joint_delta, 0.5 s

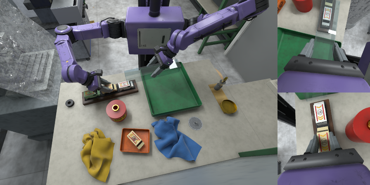R joints 109 75 77 106 99 103 -109, 437 -257 66, -17 56 -81, 96 29 0, 37. L joints 150 38 57 131 122 41 -12, 364 -13 131, 17 -57 -81, -96 -29 0, 62. Torso joints 587. Base. Camera 822 -58 683, -50 -4 -87, -3 100 -2

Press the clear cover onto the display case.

R489502492502501480498463 L499499500498500501499490 B500500500
